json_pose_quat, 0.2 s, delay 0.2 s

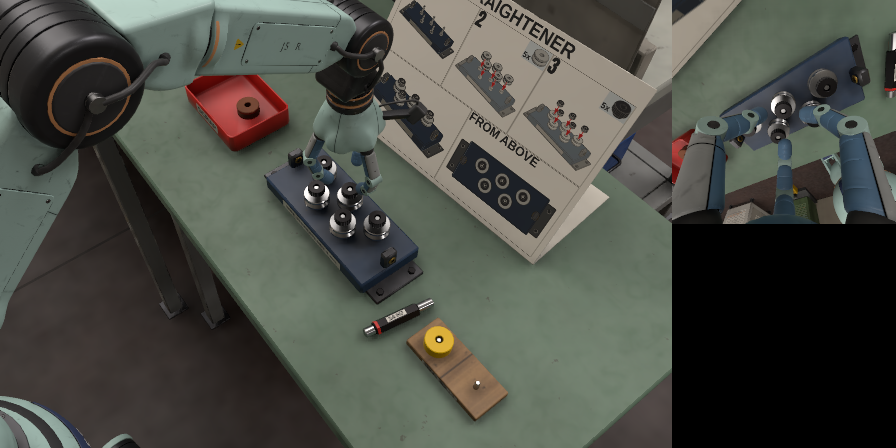R 562 -36 112, 0 0 -100, -94 -34 0, 43, tips 0 -30 147, 26 13 146, -25 16 147. Base. Camera 108 -456 876, 41 40 -82, 70 -72 -1
{"arm": {"position": [0.562, -0.036, 0.112], "rotation": [0.001, -0.817, 0.576, -0.001], "gripper": 0.043, "thumb": [0.000, -0.030, 0.147], "index": [0.026, 0.013, 0.146], "middle": [-0.025, 0.016, 0.147]}, "base": [0.000, 0.000, 0.000]}

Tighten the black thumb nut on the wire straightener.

{"arm": {"position": [0.498, -0.033, 0.172], "rotation": [0.001, -0.817, 0.576, 0.000], "gripper": 0.070, "thumb": [0.000, -0.042, 0.146], "index": [0.037, 0.021, 0.147], "middle": [-0.037, 0.022, 0.147]}}
